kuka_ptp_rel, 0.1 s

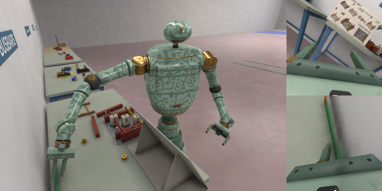R joints 70 74 -102 54 -71 25 -64, 478 -704 900, 55 -20 -81, 31 -85 42, 25. L joints -18 31 -11 87 -55 59 -124, 327 206 826, 58 -81 -7, -76 -57 33, 110. Torso joints 389. Base. Camera 1044 -398 1532, -89 16 -43, 19 98 -2

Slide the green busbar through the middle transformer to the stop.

R: PTP_REL {A1 -1.68, A2 -1.17, A3 1.43, A4 -2.25, A5 2.39, A6 0.27, A7 -2.91}
